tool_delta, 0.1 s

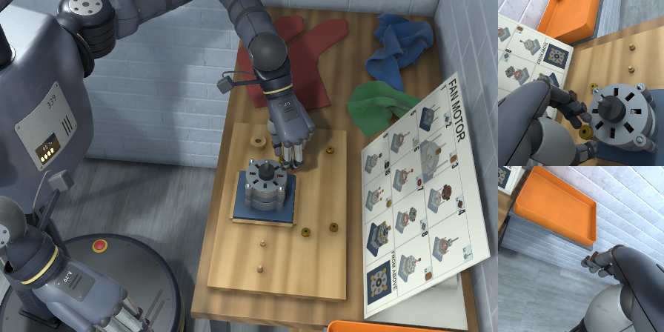R -197 772 353, 0 100 0, 92 0 -38, 96, tips 15 -12 123, 21 106 124, 4 106 125, -13 107 122, -28 104 102. L 70 931 780, 0 100 0, -46 0 89, 23, tips 16 -28 125, 24 -65 125, 7 -66 125, -10 -42 58, -22 -41 52. Camera 1049, 0 78 63, 100 0 0

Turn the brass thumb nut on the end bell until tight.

R500500500 L500500500500500500503t499502500i500498500m500498500r500501506l501501504
